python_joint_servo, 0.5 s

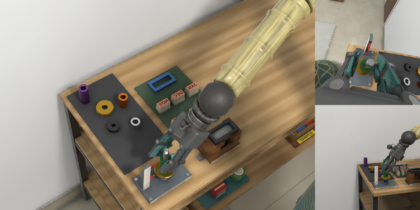R joints 115 21 70 128 83 34 31, 531 205 112, 8 59 -80, 99 -14 -1, 44. Torso joints 533. Camera 101 615 1197, 44 -38 -82, -61 -79 4
arm.servo_j([2.012, 0.372, 1.218, 2.231, 1.443, 0.598, 0.538])
arm.gripper.move(0.044)
torso.move(0.533)

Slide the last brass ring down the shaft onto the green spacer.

arm.servo_j([2.074, 0.476, 1.243, 2.282, 1.586, 0.622, 0.419])
